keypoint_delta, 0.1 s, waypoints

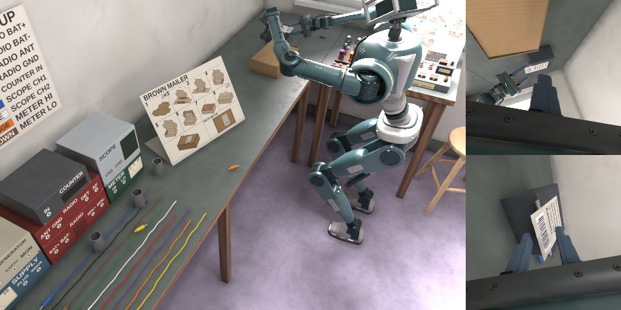R 334 1002 2103, -83 38 41, -34 -92 17, 36. L 185 858 1820, 6 64 76, -75 -47 46, 0. Base. Camera 1083, 0 69 72, 100 0 0

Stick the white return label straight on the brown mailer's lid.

R499501499489466508513533496 L499499500501503499501502499 B500501500
